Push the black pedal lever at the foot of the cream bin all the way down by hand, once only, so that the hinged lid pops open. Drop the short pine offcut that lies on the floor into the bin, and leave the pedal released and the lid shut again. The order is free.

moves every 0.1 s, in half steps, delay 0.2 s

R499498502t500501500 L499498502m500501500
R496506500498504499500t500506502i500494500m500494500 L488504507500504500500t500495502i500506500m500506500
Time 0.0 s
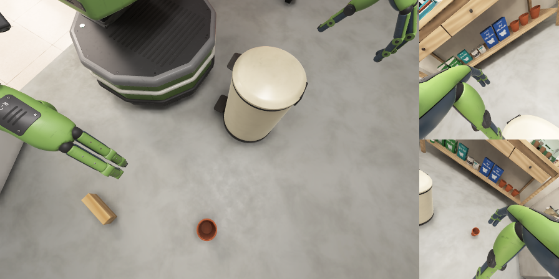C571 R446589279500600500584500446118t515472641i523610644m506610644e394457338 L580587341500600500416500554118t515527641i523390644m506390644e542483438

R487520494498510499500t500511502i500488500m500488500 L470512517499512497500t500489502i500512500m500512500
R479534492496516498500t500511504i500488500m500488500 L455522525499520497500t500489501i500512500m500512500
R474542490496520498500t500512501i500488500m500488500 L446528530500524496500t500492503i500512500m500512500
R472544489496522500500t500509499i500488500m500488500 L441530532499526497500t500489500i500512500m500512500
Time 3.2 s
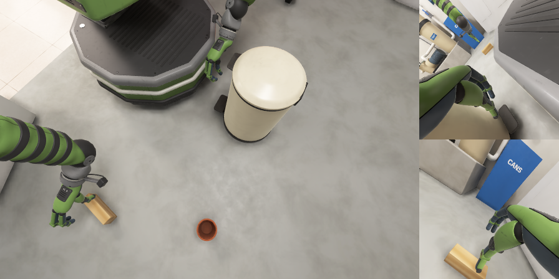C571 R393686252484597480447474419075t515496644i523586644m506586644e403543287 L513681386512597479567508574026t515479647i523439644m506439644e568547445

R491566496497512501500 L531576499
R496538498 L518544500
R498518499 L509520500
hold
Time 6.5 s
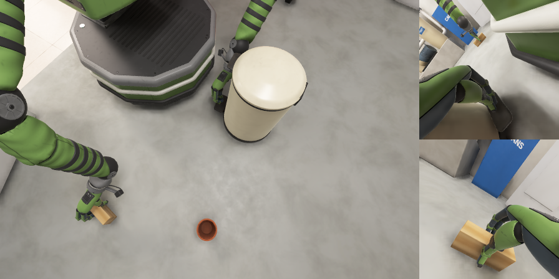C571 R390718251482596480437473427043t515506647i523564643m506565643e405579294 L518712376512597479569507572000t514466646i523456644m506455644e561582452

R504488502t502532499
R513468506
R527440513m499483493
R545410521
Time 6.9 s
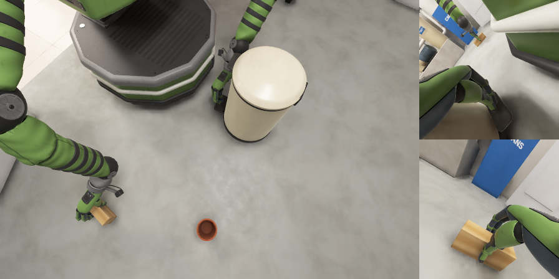C571 R390718251482596480437473427038t514512648i523565644m507566644e405578294 L518712376512597479569507572000t514466646i523456644m506455644e561582452

R561390531500492500500
R571382536500478500500
R577386543500466500500e526394479
R584392547500456500500e525404485
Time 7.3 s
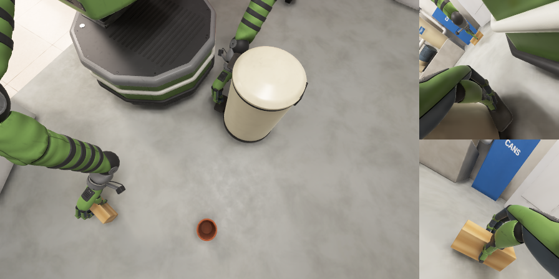C571 R396706254482596479437472427038t514512648i523565644m506566644e408567290 L518712376512597479569507572000t514466646i523456644m506455644e561582452

R590400549500454500500
R596408550500452500500
R601416553500452500500
R604422556500452500500t503531499
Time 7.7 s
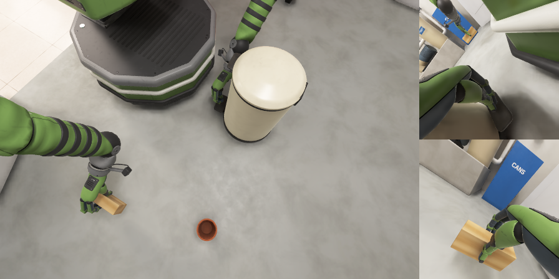C571 R409689260486596476454472416038t514512648i523565644m506566644e412550287 L518712376512597479569507572000t514466646i523456644m506455644e561582452

R608426558500452500500
R609430559501454498500
R610432557501454498500e551446509
R610430557501454498500e548446512
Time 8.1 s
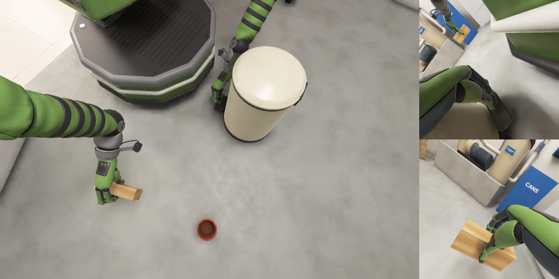C571 R427676268493596473478472406038t514512648i523565644m506566644e420540287 L518712376512597479569507572000t514466646i523456644m506455644e561582452

R610430557500452500500e549446514 L500504500
R610430557500452500500 L499512497
R610432557500452500500 L497520496
R610430557500452500500 L497524496
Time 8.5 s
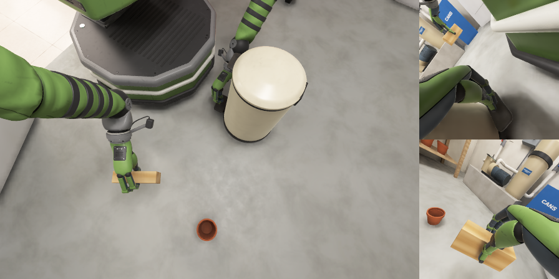C571 R443667276500596472500472404038t514512648i523565644m506565644e429531288 L518712376512597479569507572000t514466646i523456644m506455644e561582452

R610430557500452500500 L499526497
R610430557500452500500 L501528498
R610432557501454498500 L502532501t501490499i499504498m500503498
R610432557501454498500 L504540502t503474497i497512495m500507496
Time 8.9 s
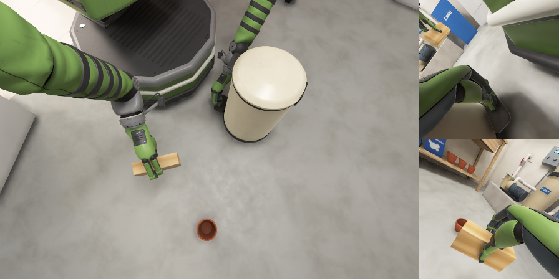C571 R463655286508596473529472408038t514512648i523565644m506565644e437521292 L517715375512597479569507572000t514466646i523457643m506455644e560586453

R610430557500454500500t504531499e530430534 L504542502t504460491i494519489m499511493
R611430555500452500500e525428536 L503542504t505459490i494519489m499512493
R608430556500452500500 L501536503t504470495i495512494m499509496
R609430554501452498500 L499530502t503501501i500497502m501501500
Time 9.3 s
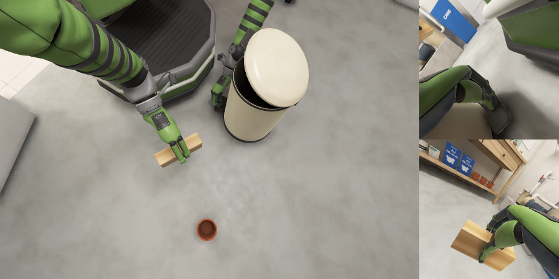C571 R482644295515596477551472419039t515512648i523565644m506565645e445510297 L518719375512597479569507572000t513464645i523460642m506456643e558590454

R609430554501452498500 L501524503t503497501i501499501m500503499
R606432553500454500500 L501520503t505479497i499509495m500509495
R593440547500460500500 L502518505t506467493i496515491m499512493
R571452536500470500500 Lt505472495i496512493m500510494
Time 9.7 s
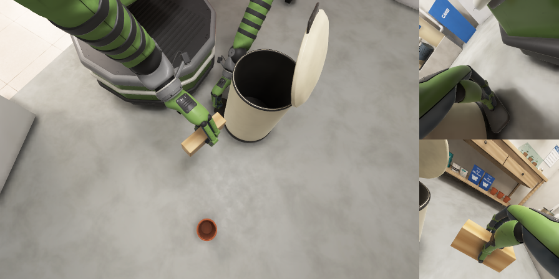C571 R500633304520596481571473435039t516512647i523565644m506565645e448499303 L518722375512597479569507572000t512463645i522459642m506454645e556596457

R546468524501480498500 Lt504495500i500499500m501504498
R523482513 Lt504500501i501497502m501504499
Lt504494500i501501500m500506498
Lt504489499i499504499m499507497
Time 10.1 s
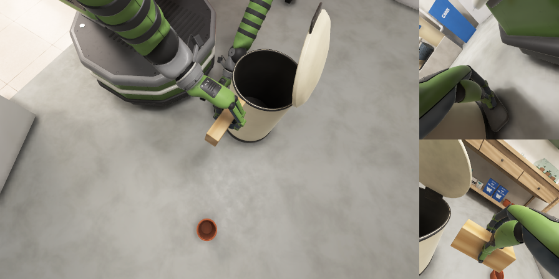C571 R512626310523596485582473449039t516512647i523565644m506565645e450491309 L518723376512597479569507572000t511460645i521460641m506453644e556596458

Rt501531500m499484493 Lt504490499i499503499
Lt504492500i499501500m499506498
R503498504 Li499502499m500506497
R512498517500496500500 Lt504490499
R524498538500490500500 Lt504488499i499503498m500507497
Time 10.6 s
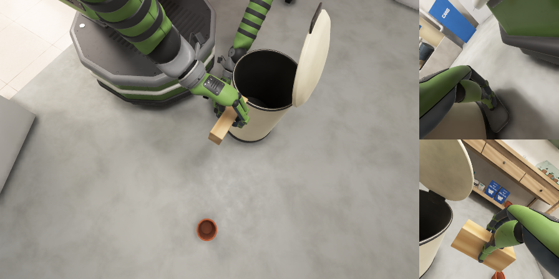C571 R514625311524596486583472451038t515513648i523565644m505566645e450490309 L518723376512597479569507572000t512461645i522460642m506453645e556596457

R543496567500484500500 Lt504489499i499503499
R559496590500478500500 Lt504491499i499503499m500506497
R570496604500476500500 Li499502499
R572498610500474500500
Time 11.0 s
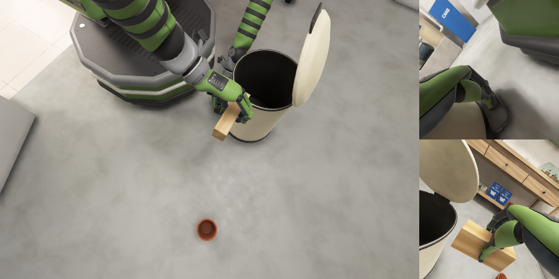C571 R517625315525596487585472455038t515513648i522565644m505566645e453491310 L518723376512597479569507572000t512461645i522460642m506453645e556596457

R574498610500474500500
R573498612500474500500e563514539 Lt504490499i499503499m500507497
R573500612500476500500e564516542
R574506610500478500500e568522543
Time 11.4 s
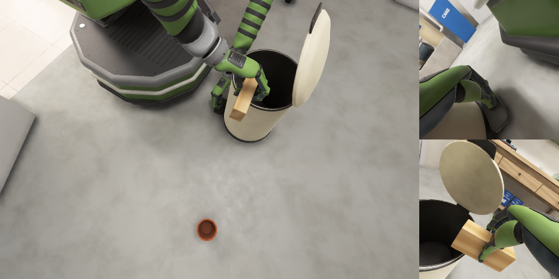C571 R529625332526596491590473467038t515513648i522565644m505566645e463492316 L518723376512597479569507572000t511461645i522459642m506452644e556596458

R571526602 Lt504491499
R564550588500492500500 Li500502499
R550574563
R535584539 Lt504493500m499506498
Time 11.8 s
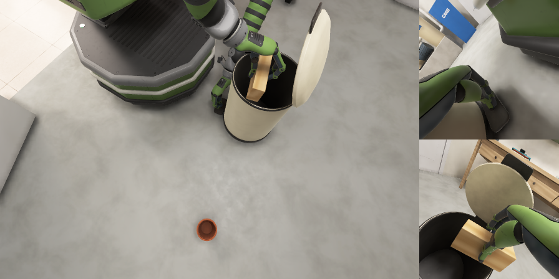C571 R542626350527596494594473478038t515513648i522565644m505566645e475496322 L518723376512597479569507572000t511461645i522459642m506453645e556596458

R521572517 Lt503495500i500501500
R510552507
R504526500 Lt504494500i499501500
R500512500
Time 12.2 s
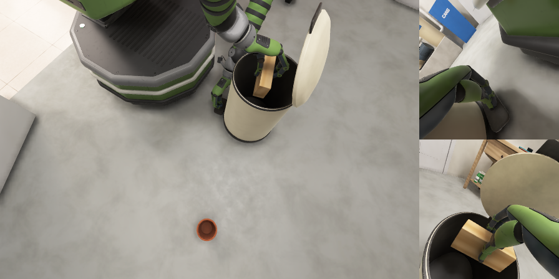C571 R548637358526596494594473479038t515513648i522565644m505566645e486508327 L518723376512597479569507572000t512461645i522459642m506453645e556596458

hold
Lt504492499i499502499m500506497
hold
hold
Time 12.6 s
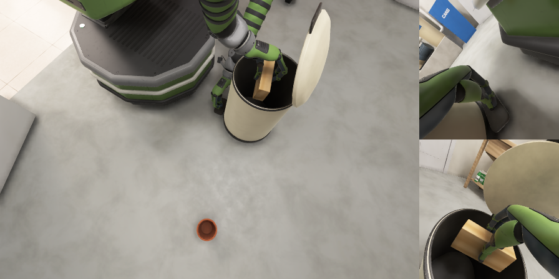C571 R549642358527596494594473479038t515513648i522565644m505566645e488512326 L518723376512597479569507572000t512461645i522460642m506453645e556596458

Lt504492500
hold
Lt504491499
Lt504489499i499503499m500507497
Lt504490499
Rt501530499i497473489m500485494 Lt504491499i499502499m500506497
Lt504492500
hold
Lt504489499i499504498m500507497
R500500500t501515501i499486495m500492497 Lt505487499
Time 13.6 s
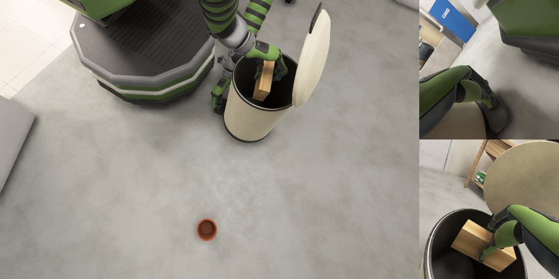C571 R549642358527596494594473479038t514512648i522565644m506566645e488512326 L518723376512597479569507572000t511461645i522459642m506453644e556596458

Rt501500500i500499500m500499500 Lt504489499
Rt500499500i500501500m500501500 Lt504490499i499503499
R498498499t500499500i500501500m500502500 Lt504491499
Rt500499500i500502499m500502499 Li499502499m500506497
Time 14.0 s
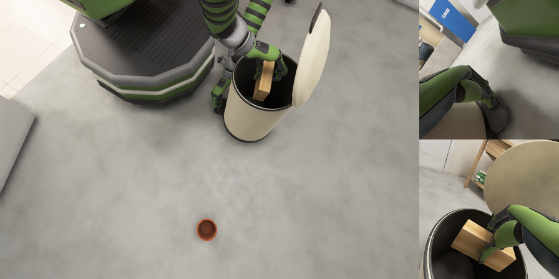C571 R549643358527596494594473479042t514510647i522567645m506567645e488512326 L518723376512597479569507572000t511461645i522460642m506453645e556596458

Rt500499500i500502499m500502499 Lt504492500
Rt500491498i500511499m500511499
Rt501490498i500512500m500512499 Lt504489499i499504498m500507497
Rt501493498 Lt504487499m500508497
